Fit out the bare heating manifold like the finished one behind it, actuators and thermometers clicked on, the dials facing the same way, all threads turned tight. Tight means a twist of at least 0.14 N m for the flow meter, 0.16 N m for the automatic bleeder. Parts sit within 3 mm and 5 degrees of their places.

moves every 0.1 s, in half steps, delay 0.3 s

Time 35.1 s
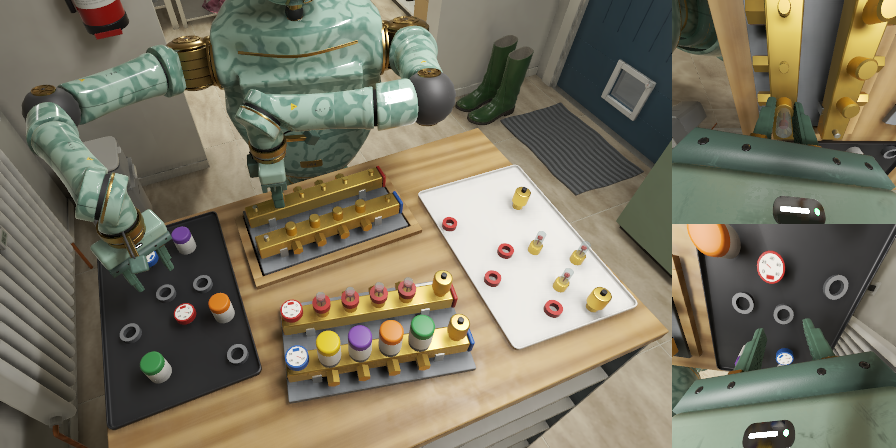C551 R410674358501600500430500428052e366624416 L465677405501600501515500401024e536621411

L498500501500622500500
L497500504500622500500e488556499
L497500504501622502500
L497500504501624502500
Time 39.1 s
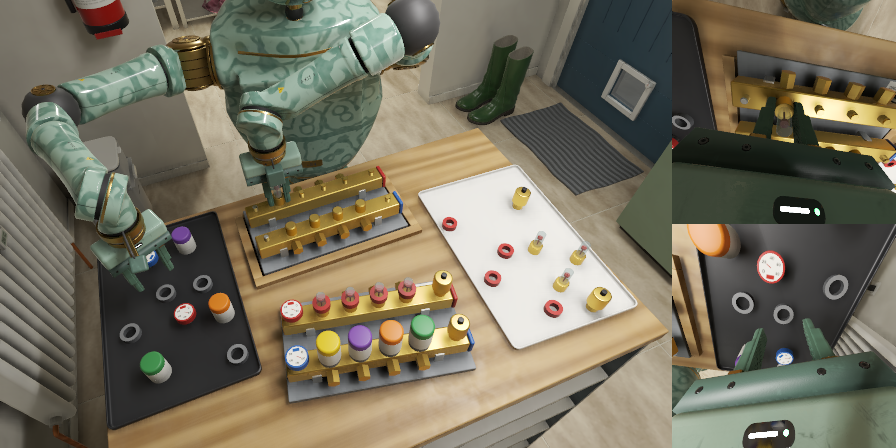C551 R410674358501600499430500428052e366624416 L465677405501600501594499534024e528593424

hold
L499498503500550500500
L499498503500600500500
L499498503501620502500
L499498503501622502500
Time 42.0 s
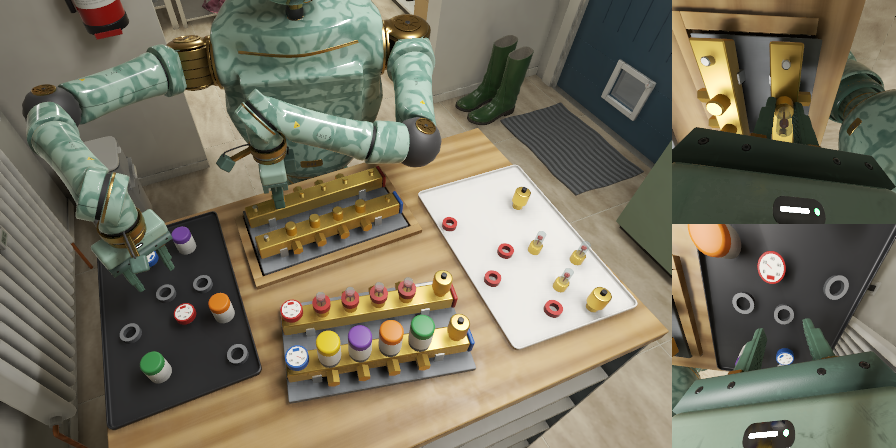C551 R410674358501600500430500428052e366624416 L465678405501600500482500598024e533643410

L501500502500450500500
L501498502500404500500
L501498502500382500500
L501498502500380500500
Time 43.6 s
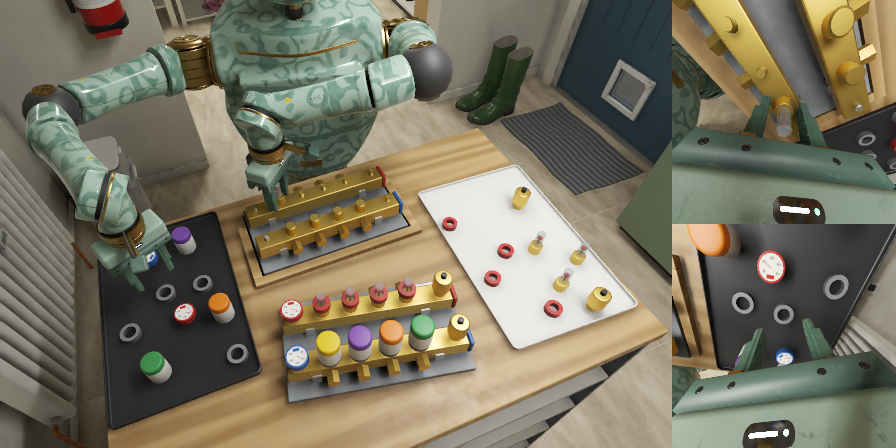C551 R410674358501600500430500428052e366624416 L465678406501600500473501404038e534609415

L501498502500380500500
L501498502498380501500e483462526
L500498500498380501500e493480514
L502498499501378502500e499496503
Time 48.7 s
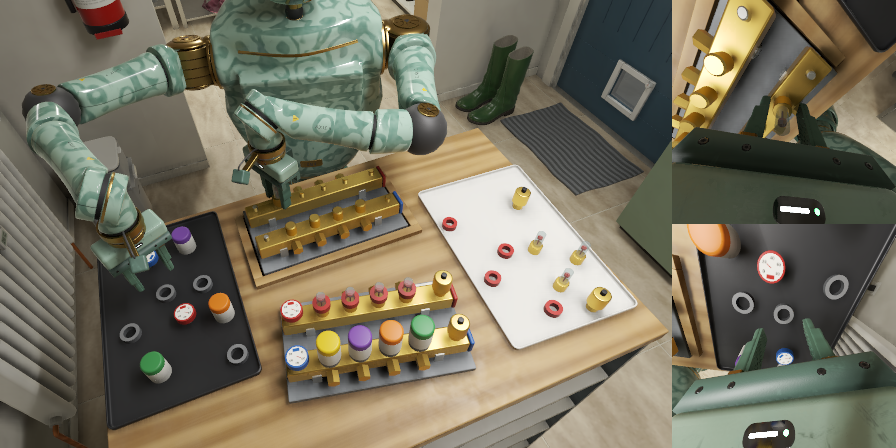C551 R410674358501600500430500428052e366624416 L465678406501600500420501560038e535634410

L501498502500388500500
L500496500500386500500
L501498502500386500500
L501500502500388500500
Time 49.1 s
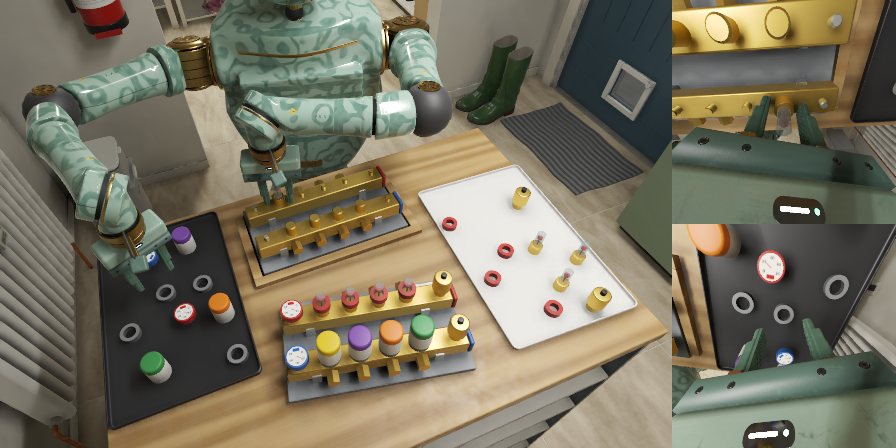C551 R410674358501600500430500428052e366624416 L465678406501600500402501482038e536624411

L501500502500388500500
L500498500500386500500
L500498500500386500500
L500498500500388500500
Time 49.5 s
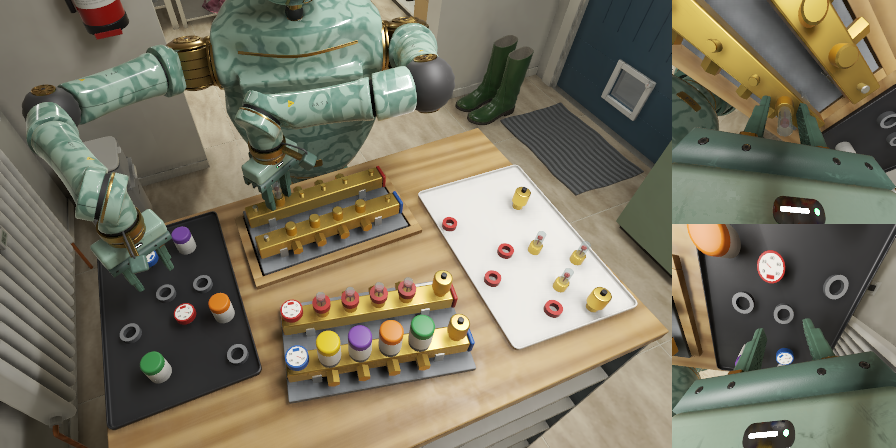C551 R410674358501600500430500428052e366624416 L465678406501600501448501415038e535613413

L501498502500388500500
L501498502500388500500
L501500502500386500500
L500500500498386501500e483468521
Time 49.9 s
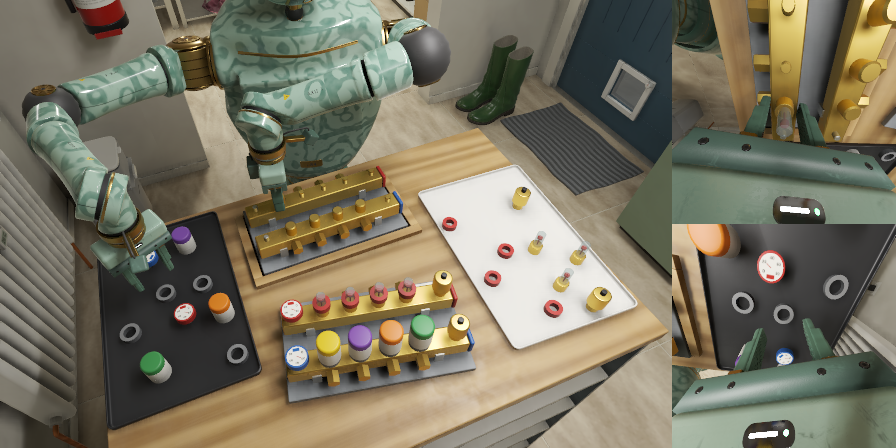C551 R410674358501600500430500428052e366624416 L465678406501600501518500402038e532602418

L501498502498386501500e497488508
L503498501500394500462e504496503
L502498499501434502500
L500498500500476500500
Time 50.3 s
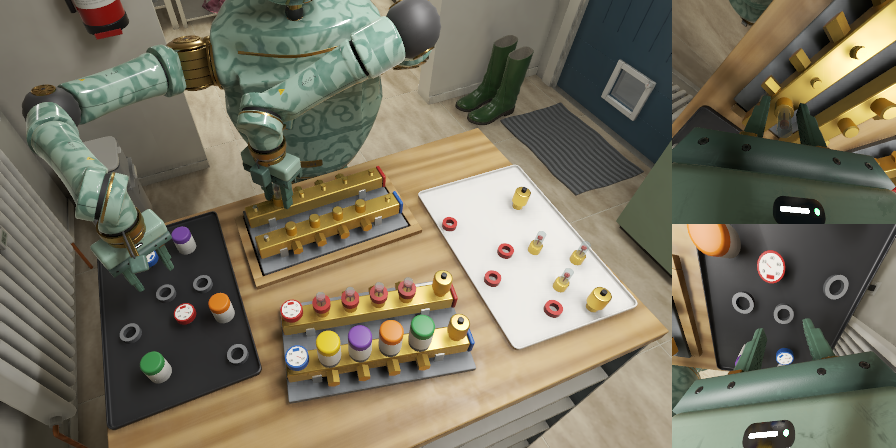C551 R410674358501600500430500428052e366624416 L465678406501600501585500447038e528594423

R501498502 L501498502500496500500
hold
hold
L501498502500548500500
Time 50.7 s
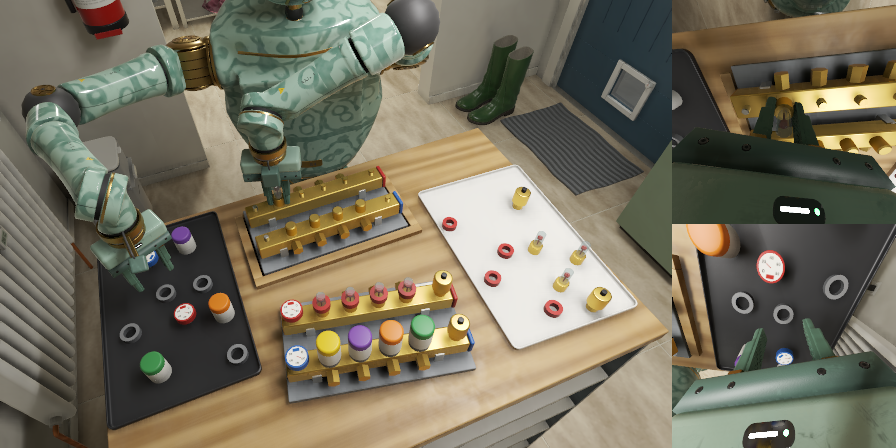C551 R410674358501600500430500428052e366624416 L465678406500600500600500505024e528593424

L501498502500596500500
L501498502500618500500
L499498503500618500500
L499498503500618500500
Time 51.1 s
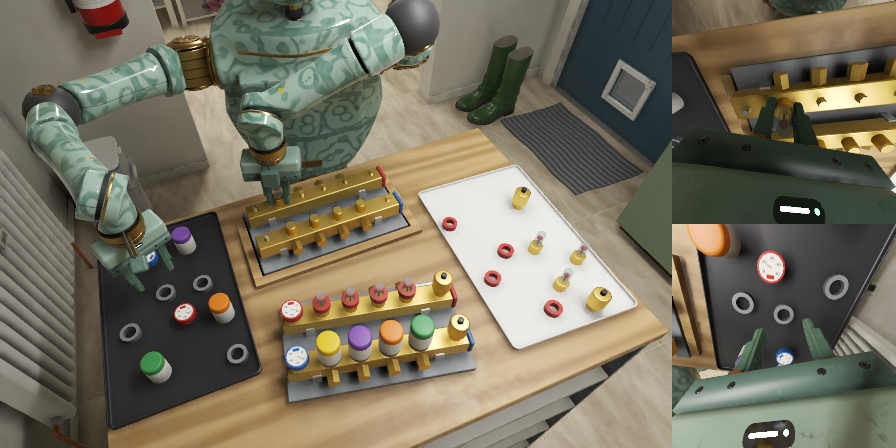C551 R410674358501600499430500428052e366624416 L465678406501600500600499503024e529595423

L499498503500618500500
L499498503500618500500
L499498503500616500500
L499498503500616500500
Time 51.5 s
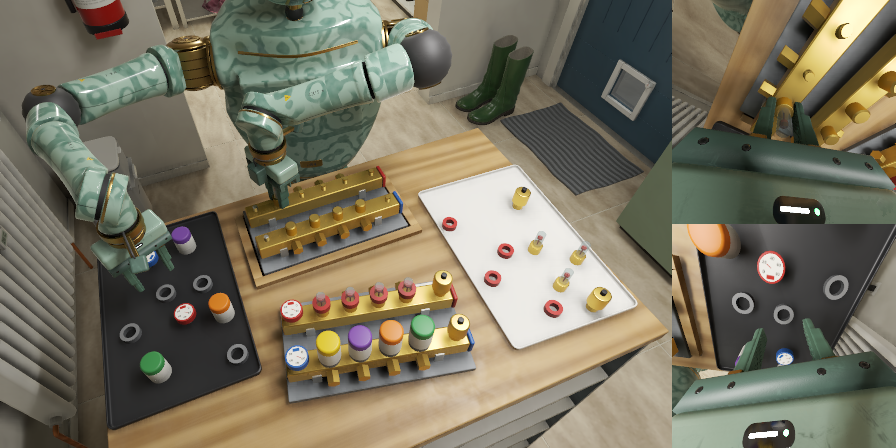C551 R410674358501600500430500428052e366624416 L465678405501600500560500420024e534606416

L499498503500618500500
L500498504500618500500
L498496505500618500500
L498496505500618500500
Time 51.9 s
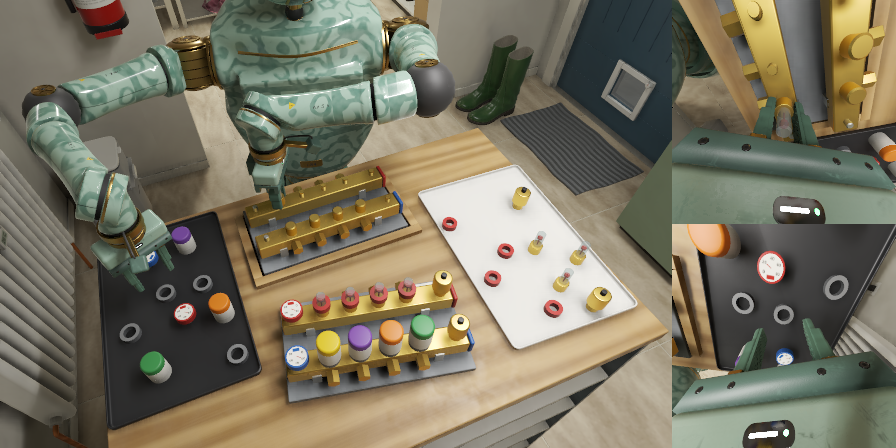C551 R410674358501600500430500428052e366624416 L465678405501600500478501402024e536617412

L498496505501618502500
L498496505501618502500
L498496505500616500500e490554498
L498496505500616500500
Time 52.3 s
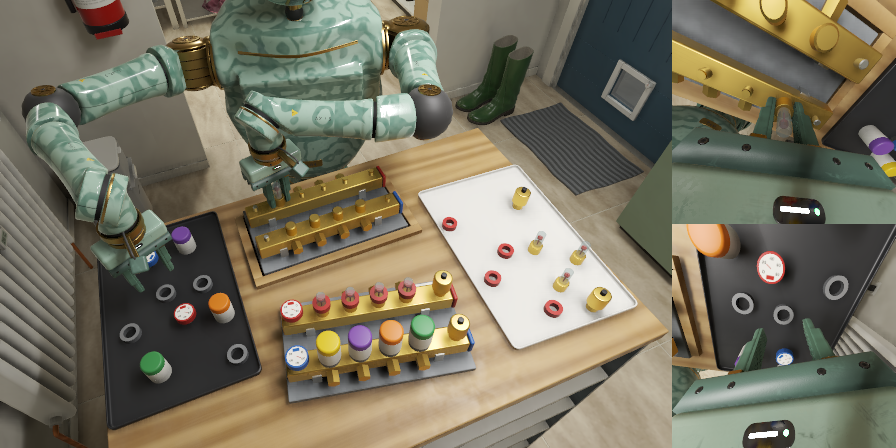C551 R410674358501600500430500428052e366624416 L465678405501600500412501453024e536628410

L498496505500614500500
L498496505500592500500
L498496505500566500500
L498496505500554500500e497506499
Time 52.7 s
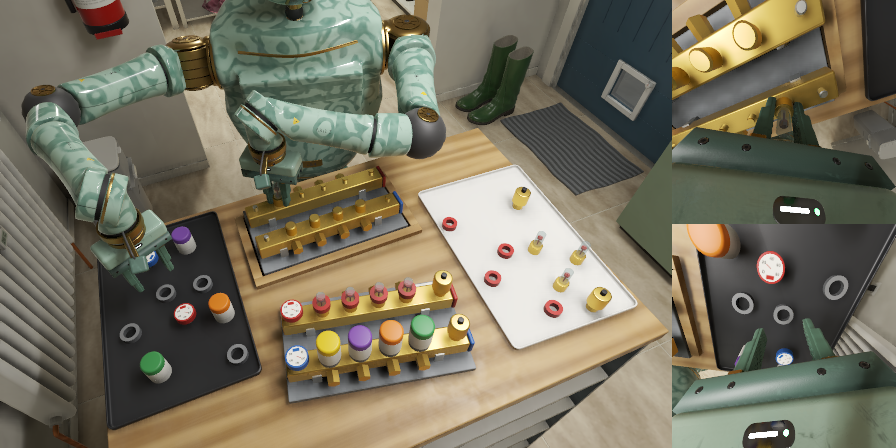C551 R410674358501600500430500428052e366624416 L465679405501600500407501536024e534639410

L498496505500550500500
L498496505500550500500e500498500
L498496505500550500500
L498496505500550500500e500494500
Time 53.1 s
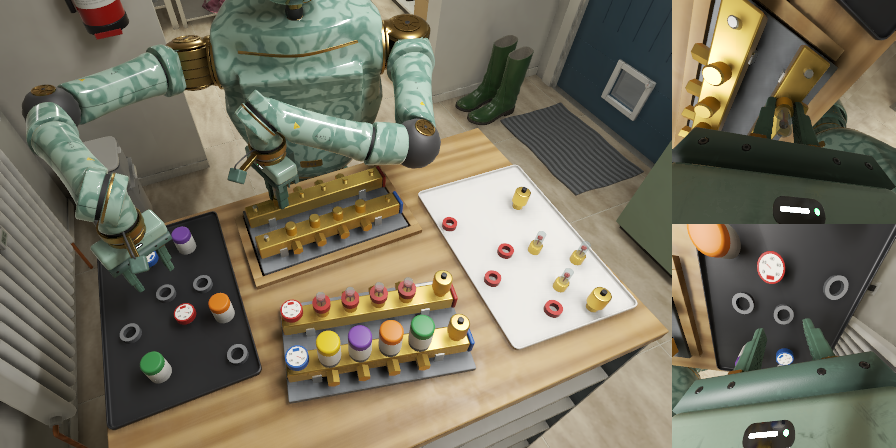C551 R410674358501600500430500428052e366624416 L465679405501600499440501580024e533644410

L497496504500550500500
L497496504500552500500e498498501
L499496503500550500500e500496500
L500496504500538500500
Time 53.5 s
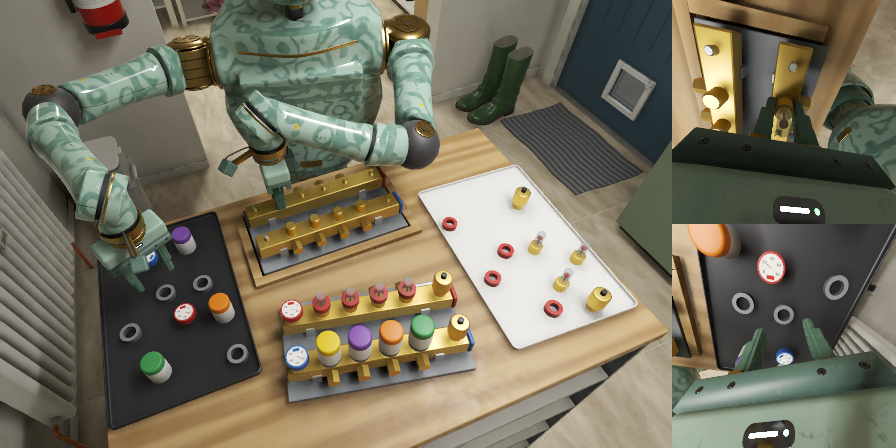C551 R410674358501600500430500428052e366624416 L465679405501600499472501596024e533644410

L500496504500524500500
L500496504500520500500
L500496504500518500500e502492499
L499496503500518500500
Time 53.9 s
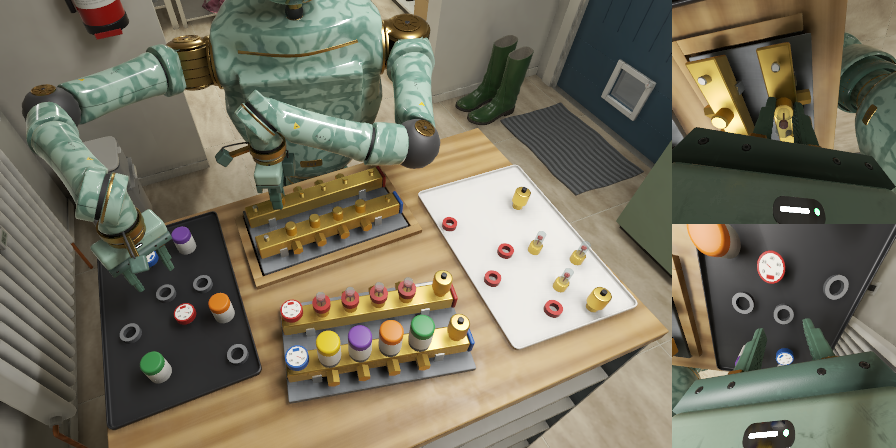C551 R410674358501600500430500428052e366624416 L465679405501600500503500600024e533645410

L501498502500496500500e498504501
hold
hold
hold
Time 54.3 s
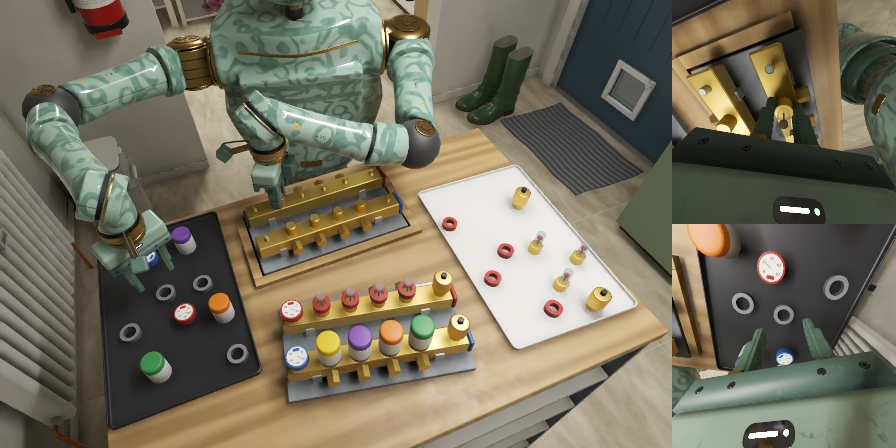C551 R410674358501600500430500428052e366624416 L465679405501600500518500598024e533644410

hold
L501498502500508500500e502492499
L501498502500516500500e504488498
L501498502500514500500
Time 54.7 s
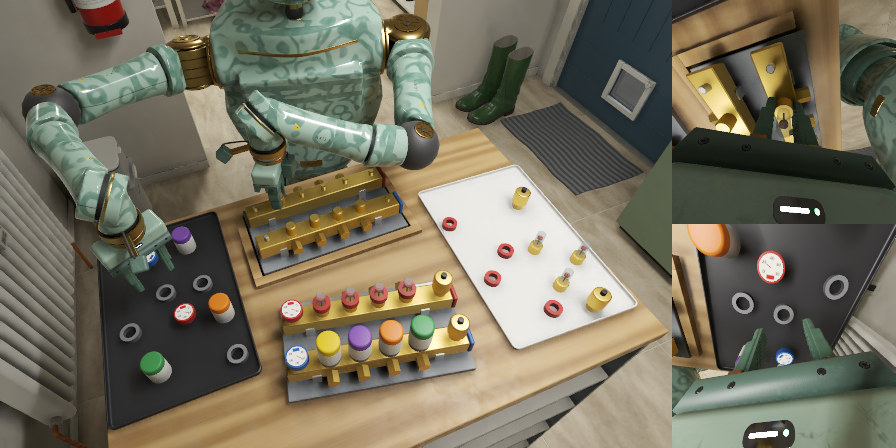C551 R410674358501600500430500428052e366624416 L465679405501600500514500599024e533645410

hold
hold
R501516502500504500500 L501498502500502500511
R499536503500508500500 L499498503500500500500
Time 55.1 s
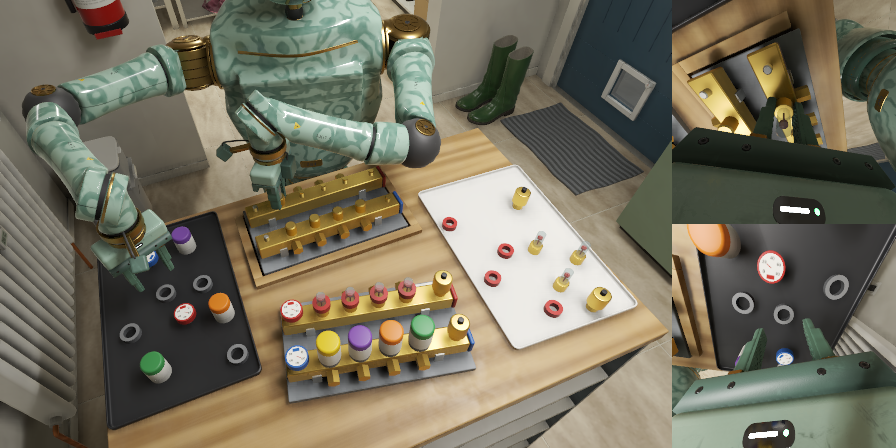C551 R410674358501600500430500428052e366624416 L465679405500600500521500598024e533644410

R500554504500510500500
R499560503500512500500
R499552503
R499536503500504500500
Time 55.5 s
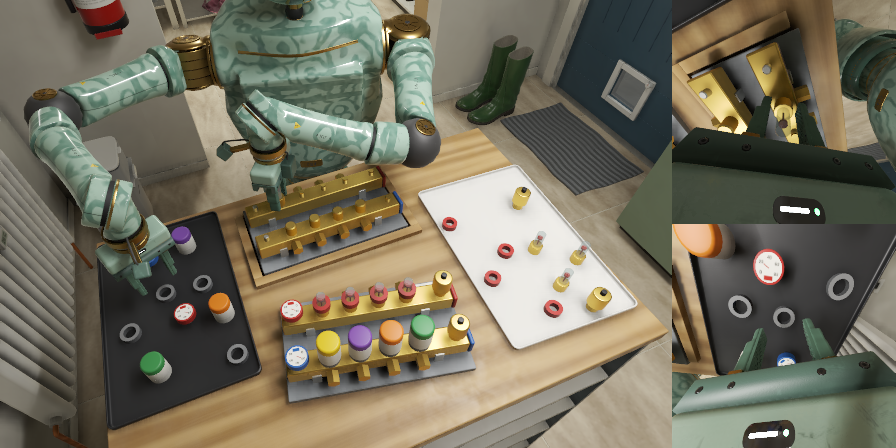C551 R410679358501600500428500431052e366626416 L465678406500600500521500598035e533644410

R499520503
R501512502
hold
hold
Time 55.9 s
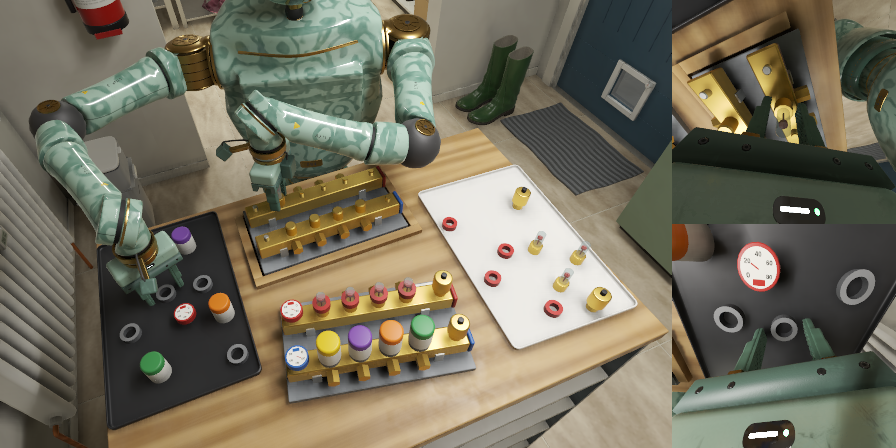C551 R410689359501600500424500435052e365631415 L465678406500600500521500598035e533644410

R500498500500500500460
R500498500500500500460
R501498502500500500460
R499498503500500500490
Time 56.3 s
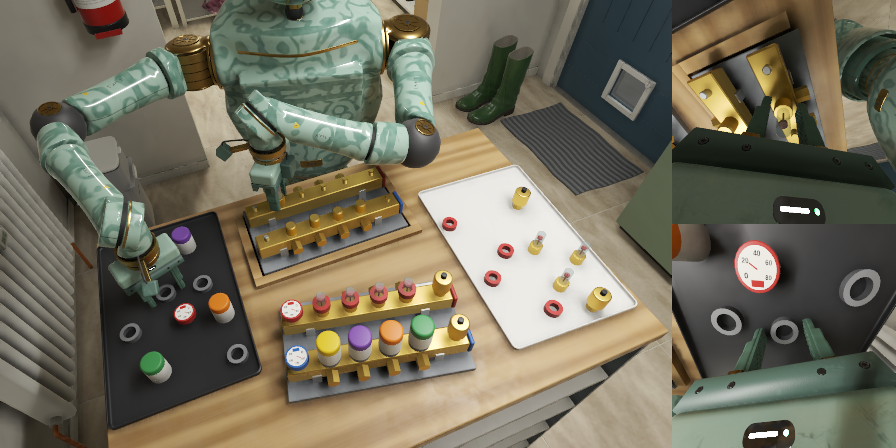C551 R410691359501600500424500435052e365632415 L465678406500600500521500598035e533644410

R499498503500500500490
R500498500500500500490
hold
hold
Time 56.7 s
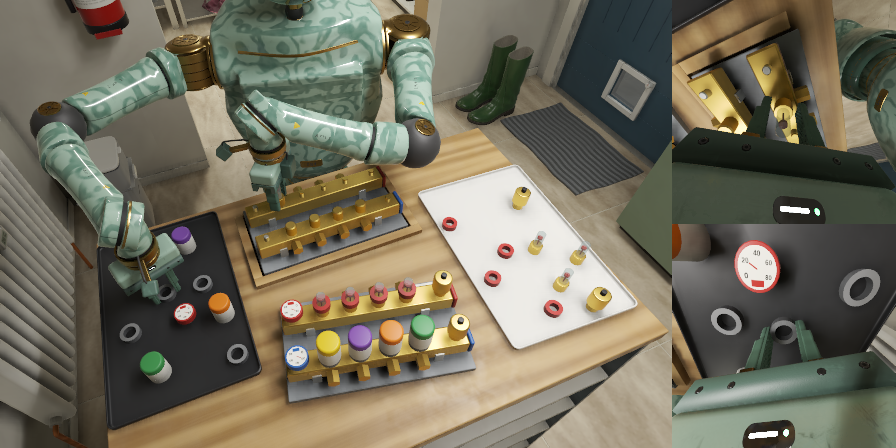C551 R410691359501600500424501435032e365632415 L465678406500600500521500598035e533644410

hold
L501480502
R501496502 L501458502
R507482506 L501430502
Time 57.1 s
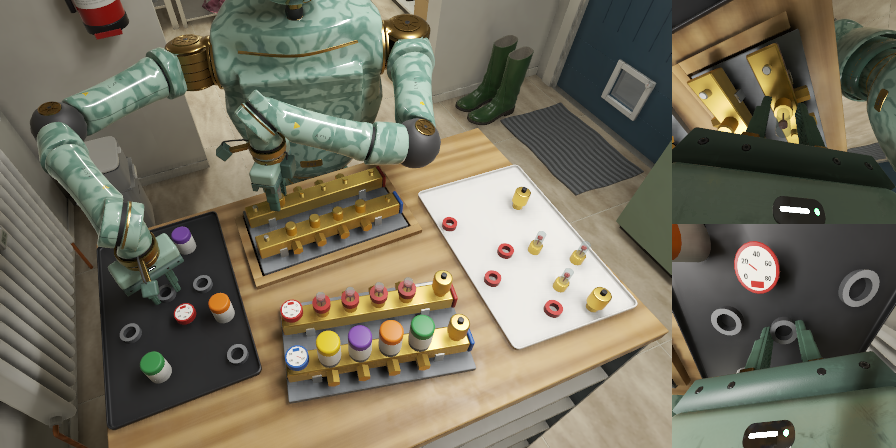C551 R410691359501600500424501435032e365632415 L465678406500600500521500598035e533644410

R518466509498498501500 L504410500500498500500
R542454518498496501500 L531406496500480500500
R565450529500496500500 L564418490500460500500
R591450539502494499500 L598450482500440500500
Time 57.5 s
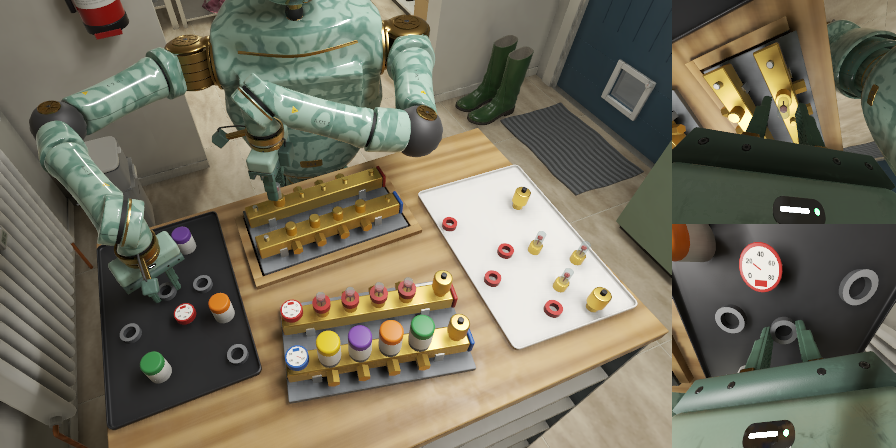C551 R411689359501600500424501435032e365631415 L465670405500600500521500598035e533637409

R605454543502492499500 L617480480500424500500
R611460547500490500500 L627500478500412500500
R612464549500490500500 L628508477502402499500
R613468551501490497500 L627514478502396499500
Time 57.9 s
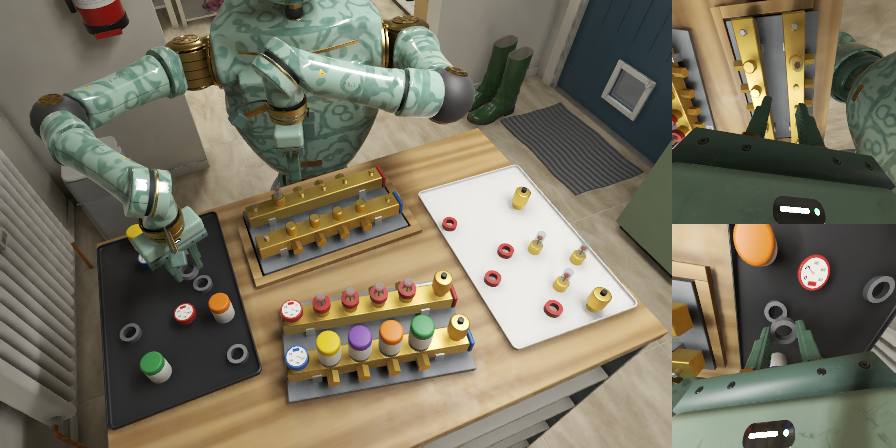C551 R426678365500600500427500432032e370626413 L480654403500600499487501599035e545620412

R612472549501490497500 L624516477502392499506
R612476549500490500500 L622518478501388497500
R613476548500488500500 L619518479499388498500
R614478550499488498500 L615520481499388498500
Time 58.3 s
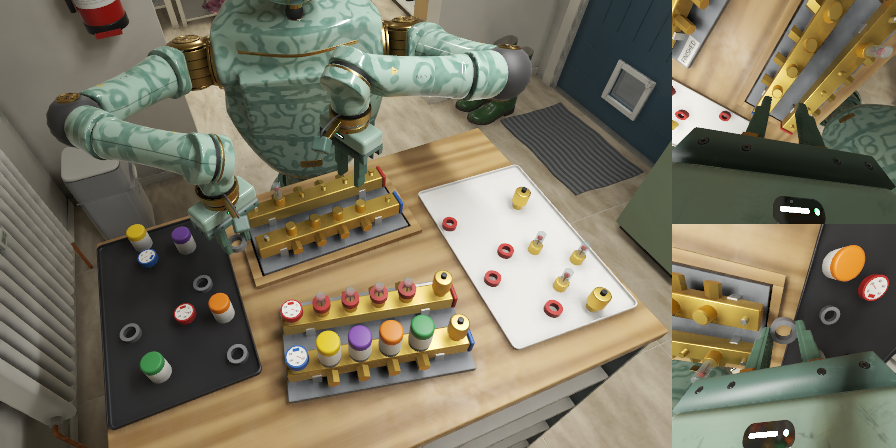C551 R450671376501600500432500427032e382622406 L507656398500600500425500566035e570615421

R614478550499490498500 L612520480500388500500
R613480548502492499500 L613520477500388500500
R613482548502492499500 L618522478500388500500
R606490547499492498500 L620522478501390497500
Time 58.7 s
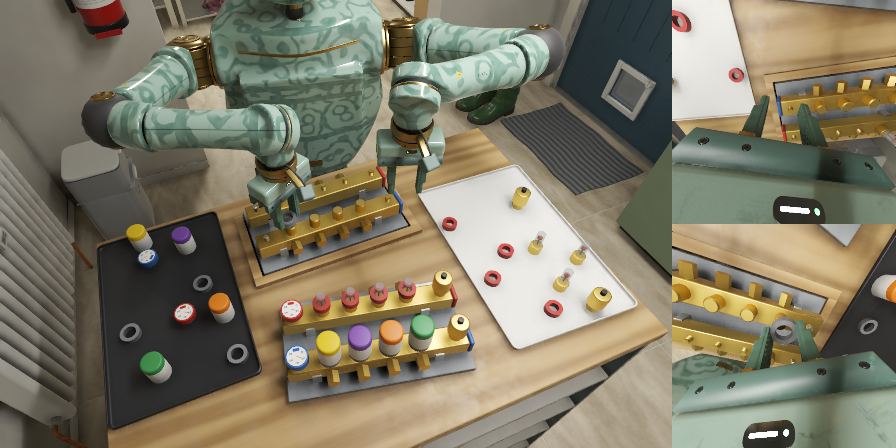C551 R471667384500600500438500422032e401619401 L528660394500600501400500499041e587614434

R597498542499494498500 L620522478501392497500
R575510533499496498500 L621524476499396498500
R553520524499496498500 L621526476499402498500
R527524511 L616526478499414498500
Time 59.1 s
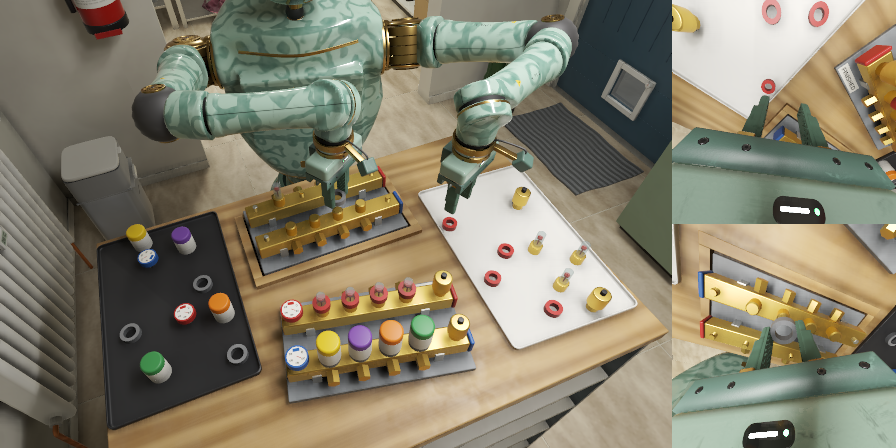C551 R497664396500600500443500418032e423616401 L556665389500600502440501420041e597616445

R508522503 L605524479499428498500
R498514501 L585520484499448498500
L565518487499464498500
R498500501 L543514493499478498500
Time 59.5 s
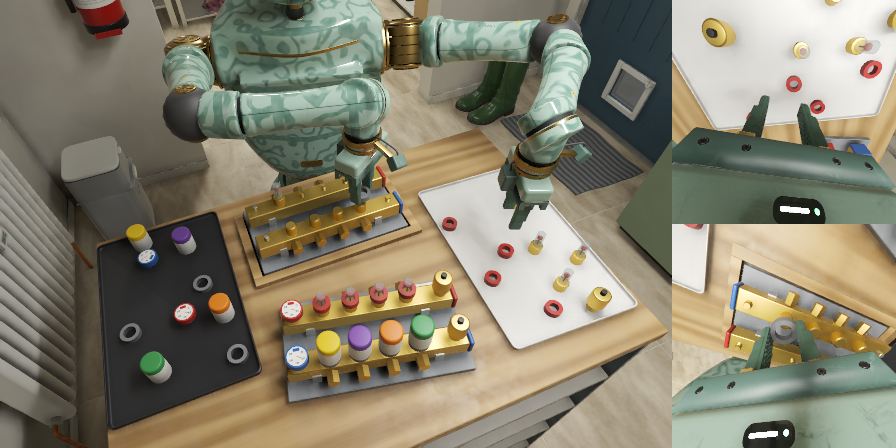C551 R507668400500600500445500417032e435618403 L581671385499600501505501400041e602619452

L526510494499486498500
R498500501 L512506497
L504502498500498500500
hold
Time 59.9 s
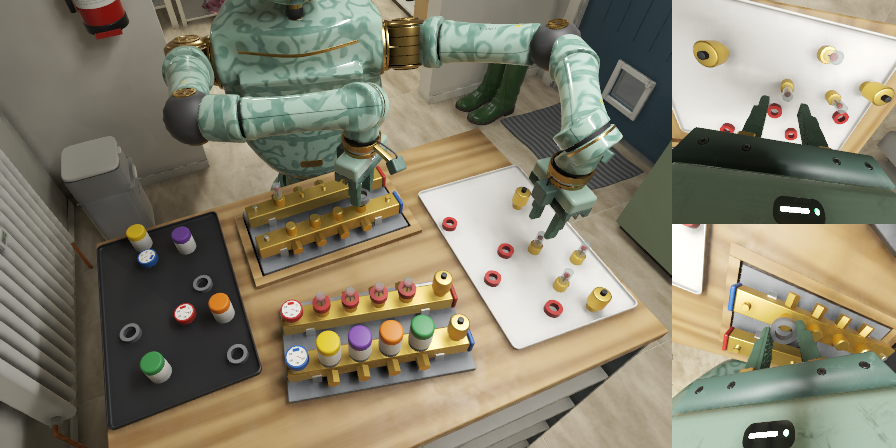C551 R507669400501600500445500417032e435619403 L594675382499600501529501404041e603622453

hold
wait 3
L498500501
R498498501 L496500502
hold
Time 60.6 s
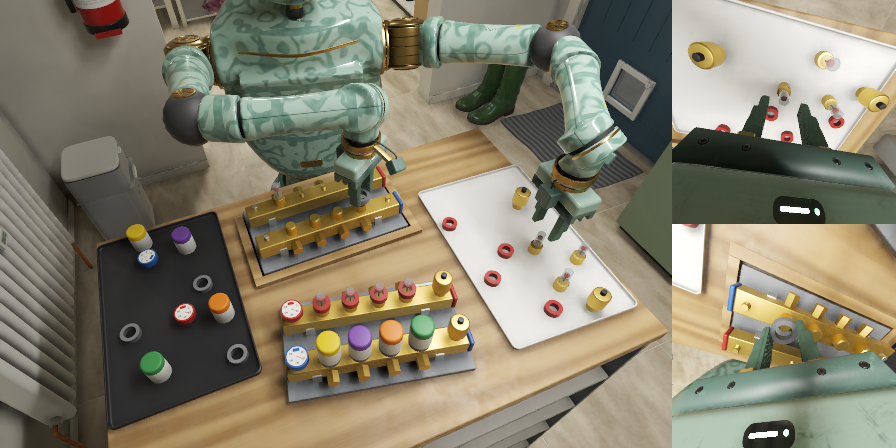C551 R507669400501600500445500417032e435619402 L595676382499600501531501405041e603622453

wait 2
R497506499
R496510497
R497512499
R500514500
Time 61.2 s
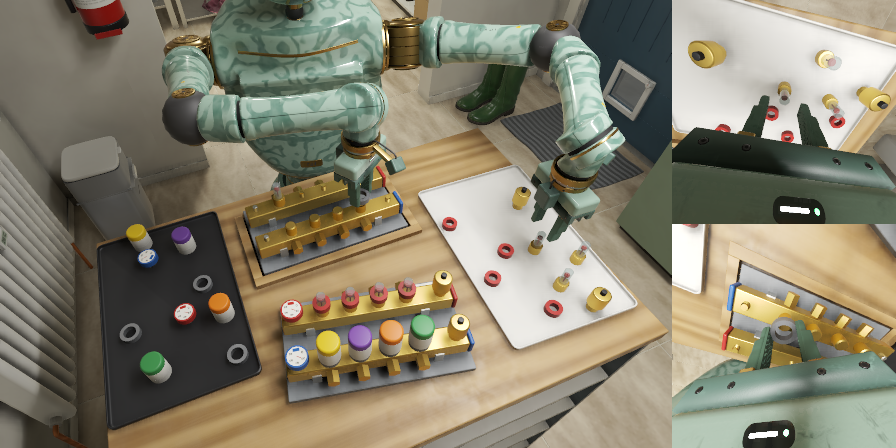C551 R507669400501600500445500417032e434619402 L595676382499600501531501405041e603622453

R501516502
R499518503
R498520501
R500518500
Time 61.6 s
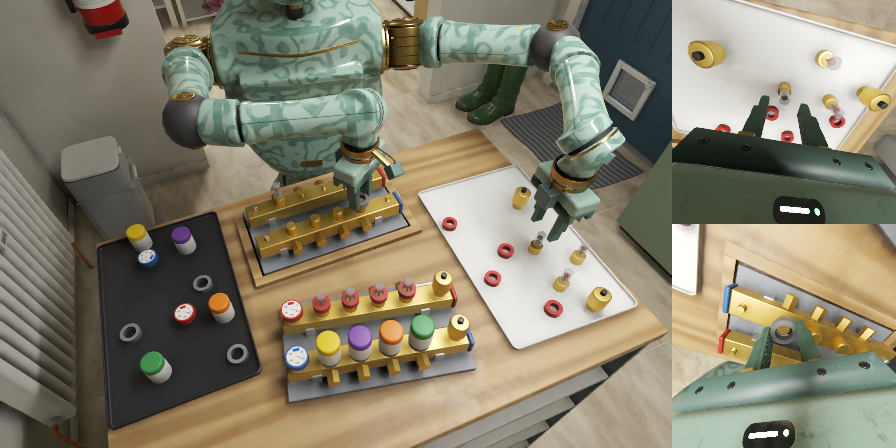C551 R506672399500600500445500417032e434621402 L595676382499600501531501405041e603622453

R500512500
R499508503
hold
hold
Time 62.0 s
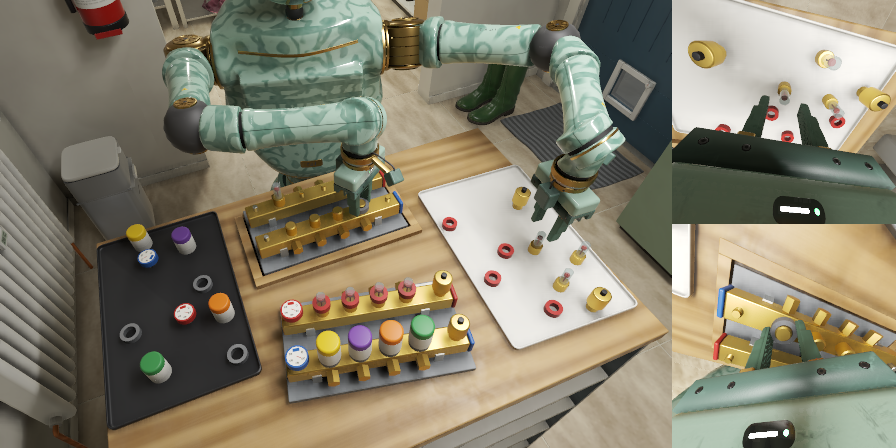C551 R506676399501600500445500417032e434623401 L595676382499600501531501405041e603622453

hold
R500500500500500500514 L500516500500494500500e500500500
L500538500500486500500e502506504
L500554500500478500500
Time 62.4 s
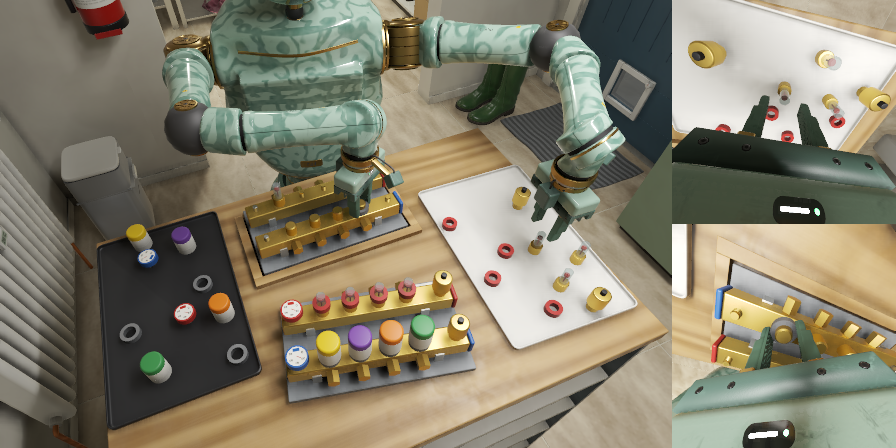C551 R506677399500600500445500417032e434624401 L595676382499600501531501405041e603622453

L501560502500476500500
L501552502497482499500
L498538501
L498522501
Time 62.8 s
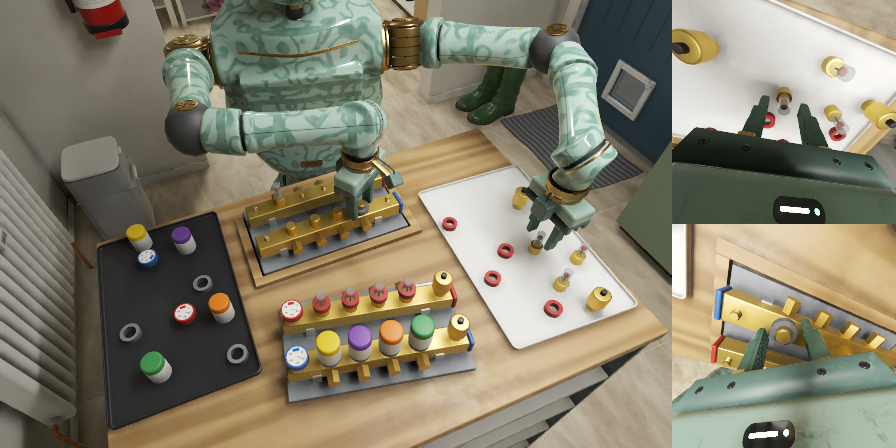C551 R506677399500600500445500417046e434624401 L595685382499600501542502409041e603624452

L498510501
L500502500
hold
hold
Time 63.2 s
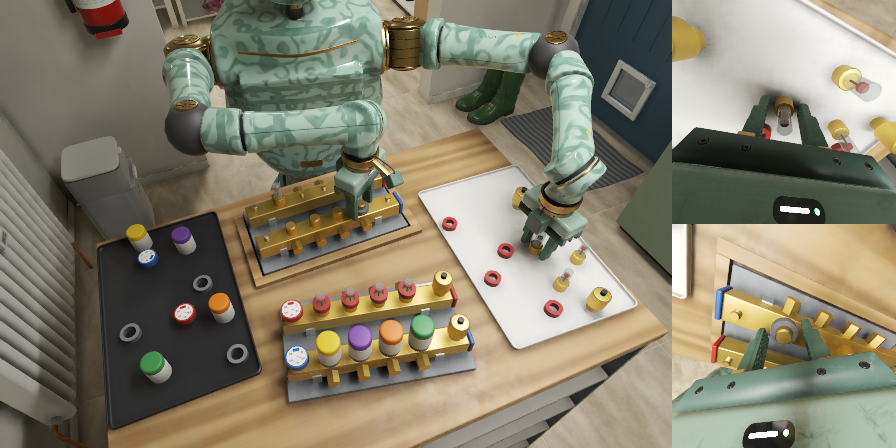C551 R506677399500600500445500417046e434624401 L595692382500600500547500412041e604627452

L498498501500500500460
hold
hold
hold
hold
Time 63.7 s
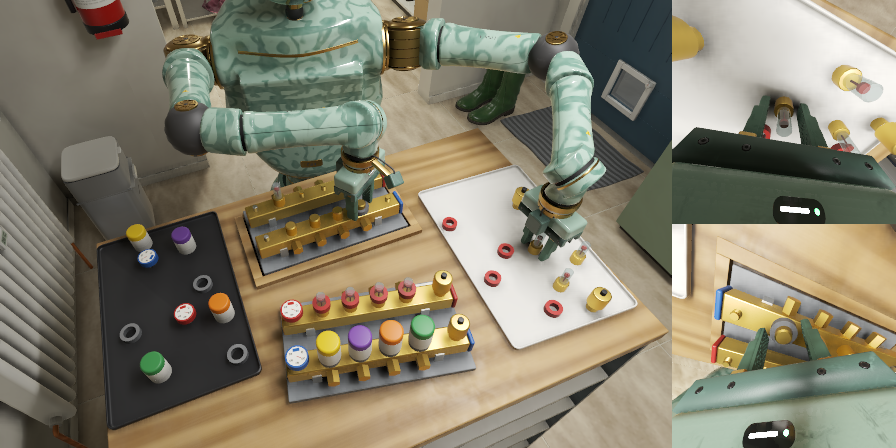C551 R506677399500600500445500417046e434624401 L595692382500600500547500412025e604627452

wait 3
R498480501 L491484504500496500500
R498460501 L479466508500492500500
R489436496e494468505 L451454514500486500500
R474424488500498500500 L425452520501478502500
R443430467 L401456525501470502500
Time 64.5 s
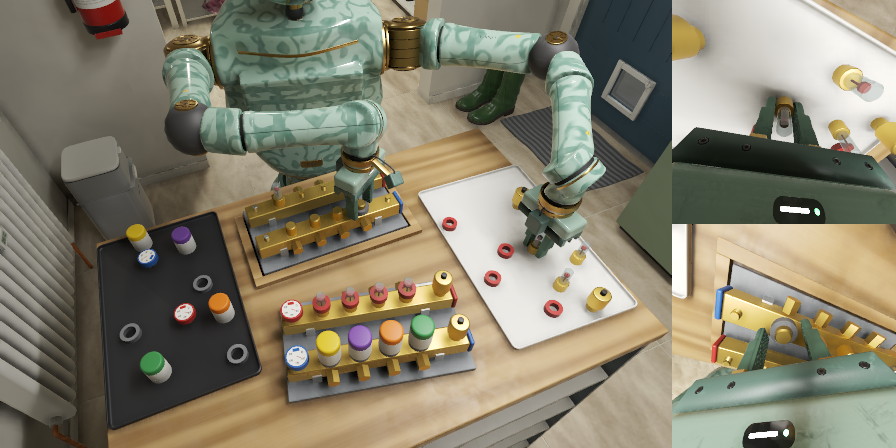C551 R506676399500600500445500417046e434623401 L594691382500600500548500412024e604627452

R415450452500496500500 L386460530503464501500e481456489
R398472444 L378466531503458501500
R395486441501496502500 L376470532501456502500
R395498441501494502500 L376474532501452502500
